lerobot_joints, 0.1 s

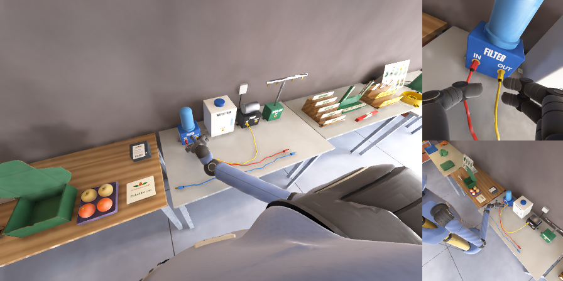R joints 7 28 -37 113 32 -62 90, 775 -206 101, 79 -9 -60, 10 -95 28, 32, tips 0 -28 158, 15 26 160, -15 27 160. Torso joints 877. Base. Head -24 49. Camera 124 -37 890, 60 -26 -76, -41 -91 0
{"j1.pos": 6.9, "j2.pos": 28.1, "j3.pos": -37.4, "j4.pos": 113.5, "j5.pos": 31.8, "j6.pos": -62.2, "j7.pos": 90.0, "grip.pos": 21, "thumb_x.pos": 0.0, "thumb_y.pos": -28.1, "thumb_z.pos": 158.5, "index_x.pos": 15.2, "index_y.pos": 26.4, "index_z.pos": 160.1, "middle_x.pos": -15.2, "middle_y.pos": 26.9, "middle_z.pos": 160.5, "t1.pos": 877.3, "forward.pos": 0.0, "left.pos": 0.0, "turn_left.pos": 0.0, "pan.pos": -23.9, "tilt.pos": 49.0}

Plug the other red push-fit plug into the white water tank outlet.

{"j1.pos": 5.5, "j2.pos": 31.4, "j3.pos": -38.5, "j4.pos": 116.5, "j5.pos": 41.6, "j6.pos": -63.7, "j7.pos": 86.6, "grip.pos": 21, "thumb_x.pos": 0.0, "thumb_y.pos": -27.5, "thumb_z.pos": 158.8, "index_x.pos": 15.2, "index_y.pos": 26.8, "index_z.pos": 160.4, "middle_x.pos": -15.2, "middle_y.pos": 26.8, "middle_z.pos": 160.5, "t1.pos": 877.5, "forward.pos": 0.1, "left.pos": 0.0, "turn_left.pos": 0.0, "pan.pos": -23.9, "tilt.pos": 49.0}
